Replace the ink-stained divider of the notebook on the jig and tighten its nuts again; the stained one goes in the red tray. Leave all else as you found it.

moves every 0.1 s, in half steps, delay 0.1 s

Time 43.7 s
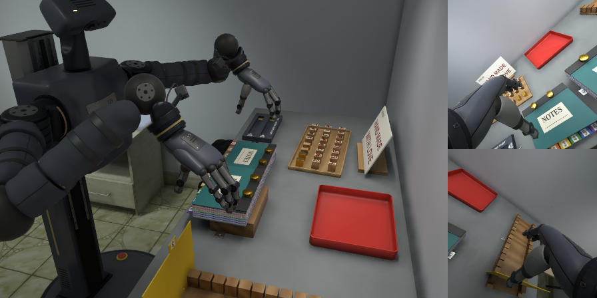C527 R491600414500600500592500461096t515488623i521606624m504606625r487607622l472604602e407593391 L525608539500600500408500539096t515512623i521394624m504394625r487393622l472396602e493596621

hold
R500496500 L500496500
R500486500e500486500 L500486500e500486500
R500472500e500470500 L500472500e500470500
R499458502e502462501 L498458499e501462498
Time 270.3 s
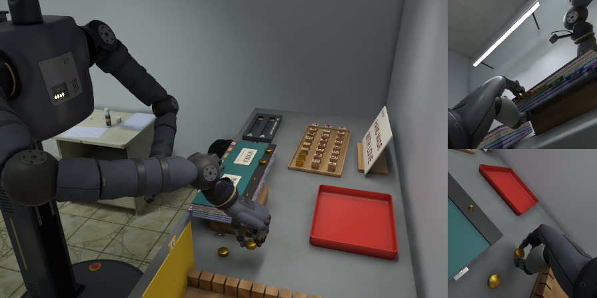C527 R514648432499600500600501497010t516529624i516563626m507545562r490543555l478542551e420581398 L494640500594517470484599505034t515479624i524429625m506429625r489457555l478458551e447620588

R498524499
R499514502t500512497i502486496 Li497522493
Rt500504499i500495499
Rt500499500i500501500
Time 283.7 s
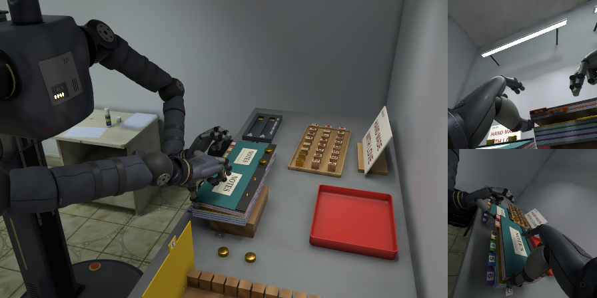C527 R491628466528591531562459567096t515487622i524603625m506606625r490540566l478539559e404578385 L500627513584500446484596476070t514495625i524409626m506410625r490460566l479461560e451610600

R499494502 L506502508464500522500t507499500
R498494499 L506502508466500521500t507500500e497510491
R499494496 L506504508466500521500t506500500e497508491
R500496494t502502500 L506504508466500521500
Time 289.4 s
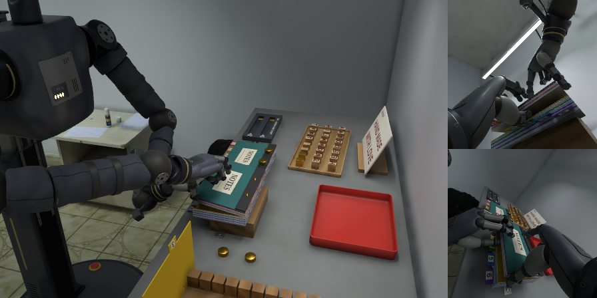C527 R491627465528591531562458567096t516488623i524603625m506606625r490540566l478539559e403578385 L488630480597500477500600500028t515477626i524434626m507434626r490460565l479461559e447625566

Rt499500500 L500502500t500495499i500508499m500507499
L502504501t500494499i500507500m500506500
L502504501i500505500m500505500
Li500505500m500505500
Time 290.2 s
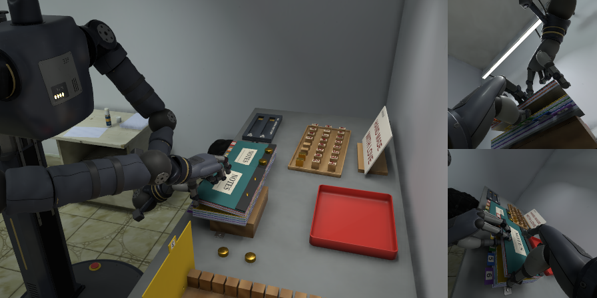C527 R491627466528591531562458567096t515488623i524603625m506606625r490540566l478539559e403578385 L488631480597501477499600500013t515473625i524446626m507445626r490460566l479461560e447625566

Lt502476492i498509495m499508495r500500498l500499498
R499498496 Lt505457480i495517490m498516489r500500497l501500497
R497490484499502502500 Lt508446466i493526484m498524483l501500497
R494478471497506503500 Lt508448467i492526485r500500497l501499497
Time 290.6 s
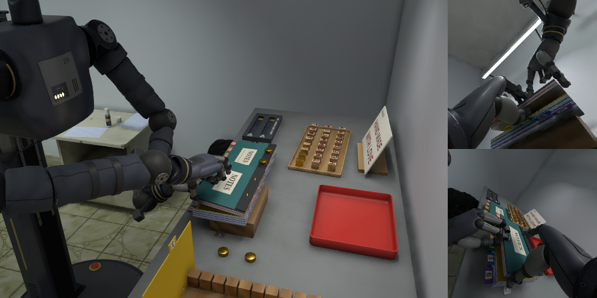C527 R491627465528591531562458567096t515488623i524603625m506606625r490540566l478539559e403578385 L488631480597501477499600500009t515470624i526447625m507446625r490460564l479461557e447625566

R499464464493514508500 L498498499t508448467m497524484r500500497l501500497
R504456459491520516500 L498498499501500498500i492527485l500500498
R513444460487528521500 Lt509449468m498525483r500500497l500500498
R518438462484534524500 Ll500500498
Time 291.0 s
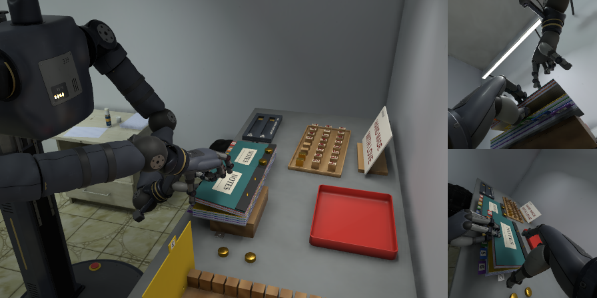C527 R491619456523595523572468561096t515488623i524603625m506606625r490540566l478539559e401571382 L488631480597500477500600500008t515469624i524446625m507446625r490460561l479461554e447625566

R524432463482538526500 Lr500499497l500499498
R524434463483538528500e539440516 Ll500499498
R522442469484534524500e538444518 Lr500499498
R516454476488526519500e530458518 Lr500499498l500499499
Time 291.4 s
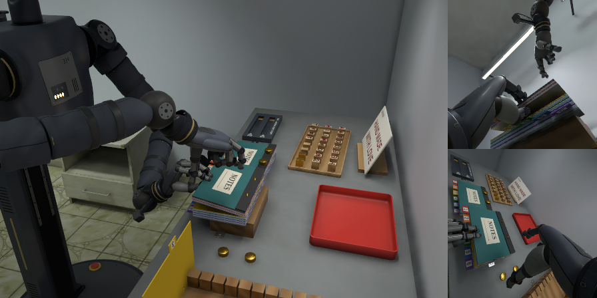C527 R496604447506600505592492538096t515488623i524603625m506606625r490540566l478539559e408557384 L488631480597500477500600500008t515469624i524446626m506446625r490459557l478459552e447625566

R510468482491518514500e519472512 Li493528484l500499499
R505480489494510506500e510478507 Lr500499499
R503492497497504503500e505492504 Lr499498499
R500498500e505498504 Lm498525483
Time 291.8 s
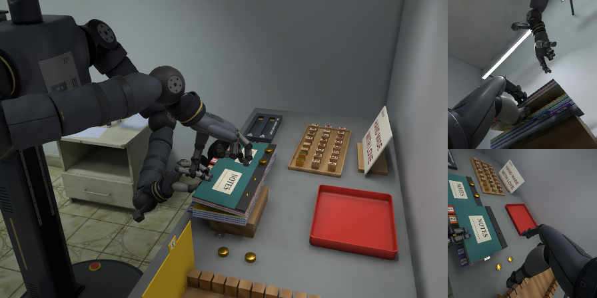C527 R497599444500600500595500530096t515488623i524603625m506606625r490540566l478539559e411552386 L488631480597500477500600500008t515469624i524446625m506446625r490458556l478458551e447625566

R499500502500500500500
hold
R498500499
hold
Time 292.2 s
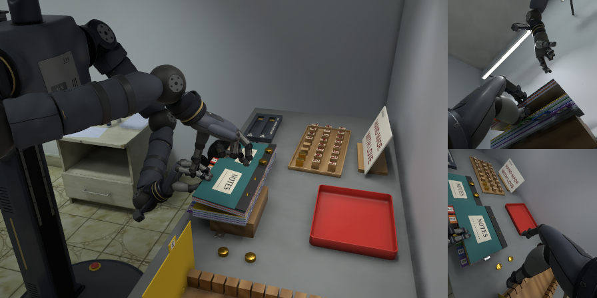C527 R497599444500600500595500530096t515488623i524603625m506606625r490540566l478539559e411552386 L488631480597500477500600500008t515469624i524446625m506446625r490457556l478458551e447625566

hold
L499498502497500495500t508449468
L499498502497500491500
L498496499497500489500
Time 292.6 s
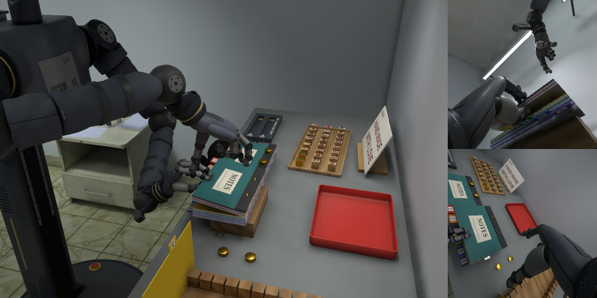C527 R497599444500600500595500530096t515488623i524603625m506606625r490540566l478539559e411552386 L488631480597498477502600499008t514469624i524446626m506446625r490457556l478458551e447625565

R499504502499502496500t500501501i500501500m500498500 L498496499495500488500
R497512503500504487500 L500494500495500488500
R494522506500508481500i500499500m500500499 L500492500496500486500
R493530508500512473500t500502501i500498501m500497500 L500484500t509450469i493529483m498526482
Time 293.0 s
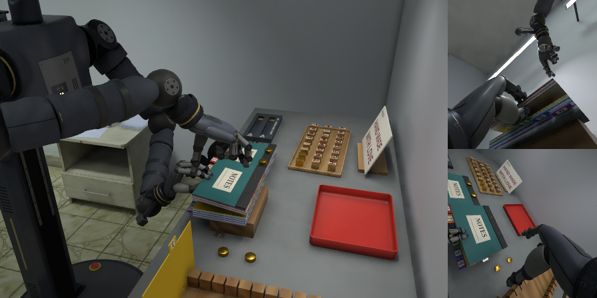C527 R497601444506600500596494528096t515489623i524604625m506605625r490540566l478539559e410553386 L488630480597490477510599497008t514469624i524446626m506446625r490457556l478458551e447625563

R493534510500512466500t500505501i500495500m500495500 L500478500498500493500
R488530511501512465500t500506502i500498501m500499501 L499472502
R486522510501514465500t500510502i500497501m500498501r500500499 L499466502
R483514507501514465500t500504500i500497500m500495500r500500501 L500464500t508450469m498526482
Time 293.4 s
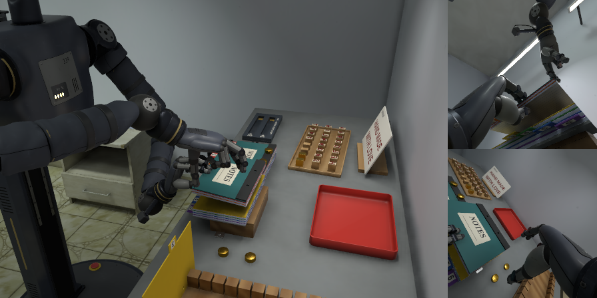C527 R496608447532595498593469517091t515495625i524601626m506603626r490540566l478539559e404565382 L488624480596486477513599496008t515469624i524446626m506446625r490457556l478458551e449624564

R479512506498512466500t500503500i500497500m500497499r499500500 L499460504
R477508505498512466500t500496499i500505499m500500499r500500501 L498446514
R474506504499514464500t500502499i500500498m500495500e475552500 L499436531
R469504505499514464500i500497498e474550502 L502434553
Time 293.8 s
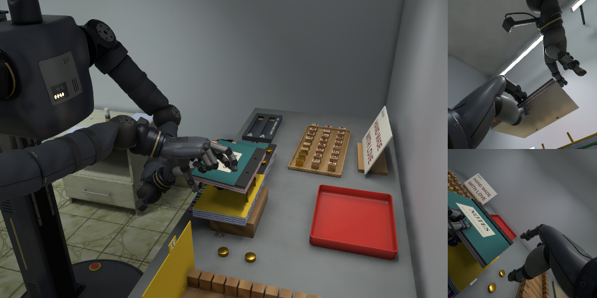C527 R492610447555583493584446509086t515497625i523598627m506599625r490540566l478539559e398576382 L488613483596486477513599496008t514469624i524446626m506446625r490457556l478458551e452621570

R465502506499514464500t500509499m500489500e474552504 L506442573
R459502504501514465500t500505500i500494499m500495500 L514460595
R455504503501512465500t500506500m500495500 L519476607
R451504502499514464500t500504500i500496500m500495500 L522484612
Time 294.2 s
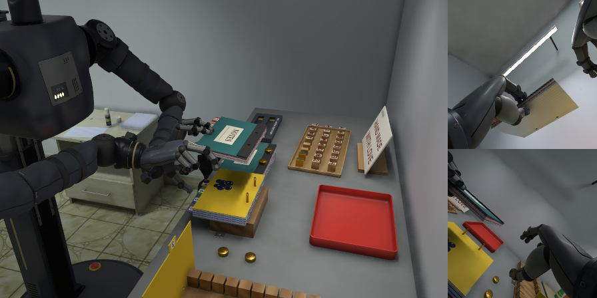C527 R484610448574567487567426501069t515505624i523589625m506590625r490540566l478539559e392588383 L490604502596487477513599496008t514469624i524446626m506446625r490457556l478458551e454613590

R447506502499514464500t500505500i501495500m500495500 L523486614
R442514503499514464500t500505500i501495500m500495500e474546515 L523486614
R437524501499514464500t500505500i500495500m500495500 L522486612
R433536500499514464500t500505500i500495500m500495500 L521488607e483436576
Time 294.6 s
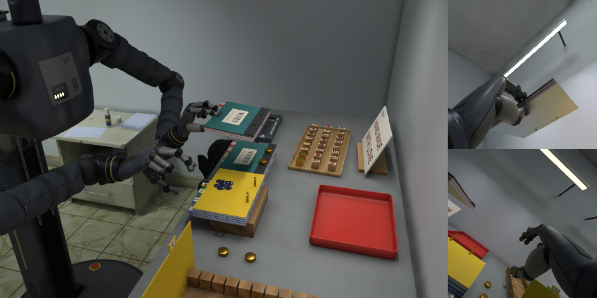C527 R472612448587545479545411495058t515510624i524584625m506583625r490540566l478539559e385598387 L495602527596486476513599496008t514469624i524446626m506446625r490457556l478458551e450601611

R435544507498512466500t500504500i500498500m500498500r500500499 L519490594m498526481e483440560
R450548520499510470500t500501500i500499500m500498500r499500500 L515490567
R469548539498508474500t500504500i500495500m500495500 L510494541
R494548559496506480500t500504500 L505498516
